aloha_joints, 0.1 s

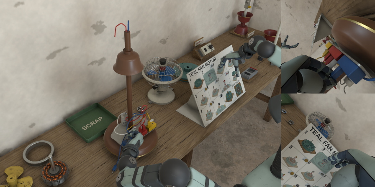R joints 170 19 31 75 59 -49 -41, 501 -241 313, 0 0 -100, 100 0 0, 81, tips 13 -10 103, 18 89 104, 3 90 105, -11 90 102. L joints 155 32 -26 103 -68 -7 -137, 568 291 167, 98 -12 -16, 12 99 0, 0, tips 13 -39 104, 20 -51 106, 6 -43 105, -9 -36 47. Torso joints 475. Camera -159 769 1060, 63 -47 -61, -60 -80 0
[2.714, 0.558, -0.452, 1.794, -1.189, -0.130, -2.385, 0.00, 0.013, -0.039, 0.104, 0.020, -0.051, 0.106, 0.006, -0.043, 0.105, -0.009, -0.036, 0.047, 2.967, 0.323, 0.541, 1.316, 1.032, -0.856, -0.718, 1.00, 0.013, -0.010, 0.103, 0.018, 0.089, 0.104, 0.003, 0.090, 0.105, -0.011, 0.090, 0.102, 0.475]

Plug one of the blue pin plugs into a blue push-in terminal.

[2.719, 0.557, -0.455, 1.797, -1.193, -0.130, -2.388, 0.00, 0.013, -0.046, 0.101, 0.019, -0.043, 0.104, 0.005, -0.040, 0.104, -0.009, -0.036, 0.047, 2.970, 0.326, 0.542, 1.321, 1.033, -0.853, -0.716, 1.00, 0.013, -0.010, 0.103, 0.018, 0.089, 0.104, 0.003, 0.090, 0.105, -0.011, 0.090, 0.102, 0.475]
